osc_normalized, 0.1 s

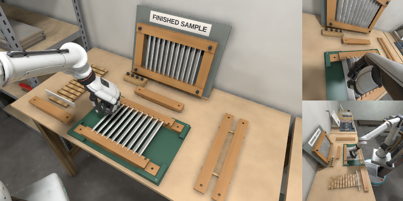R 447 292 72, -27 10 -96, 90 -33 -29, 8, tips 22 52 176, 34 81 178, 9 81 178, -14 57 94, -31 55 85. Base. Camera 283 -320 736, 40 58 -71, 82 -57 0

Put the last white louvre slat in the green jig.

[-0.068, 0.133, 0.003, 0.003, -0.044, 0.108, 0.88, 0.000, 0.000, 0.000, 0.000, 0.000, 0.000, 0.000, 0.000, 0.000, 0.000, 0.000, 0.000, 0.000, 0.000, 0.000, 0.000, 0.000, 0.000]
